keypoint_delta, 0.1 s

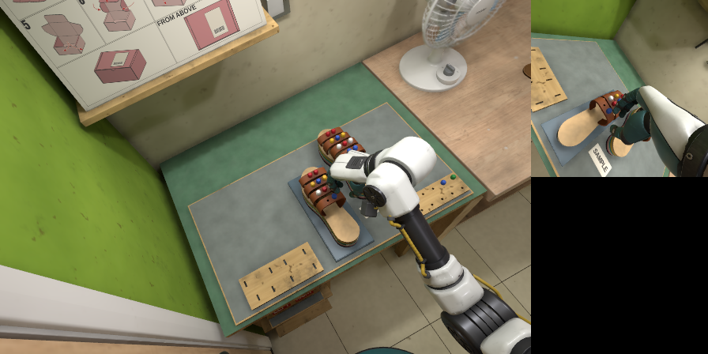R 66 724 341, 0 100 0, -82 0 57, 21, tips 15 29 124, 24 64 125, 7 65 125, -9 40 66, -21 39 59. Base. Camera 896, -15 87 47, 99 17 0

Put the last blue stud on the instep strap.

R556508513503500496496500501t500499500i500501500m500501500r500500500l500500500 B500500500
